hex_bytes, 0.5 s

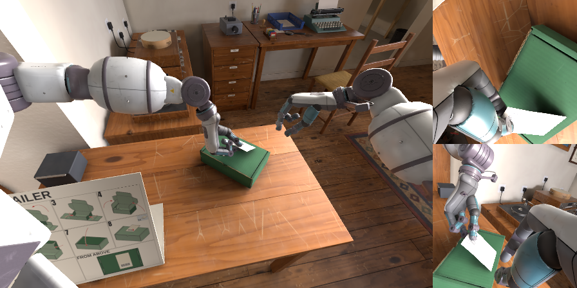R 234 457 475, -39 91 -15, -76 -23 61, 3, tips 22 42 153, 24 75 155, 9 55 93. L 75 519 449, 84 53 13, 32 -68 66, 0, tips 22 -50 153, 25 -66 155, 9 -56 79. Base. Head 29 48. Camera 1437, 0 75 66, 100 0 0

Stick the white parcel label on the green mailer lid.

800800800800800800FAE8008008008008008008008008008796458558008137FFFFF800800800800800800800800800800800800800800
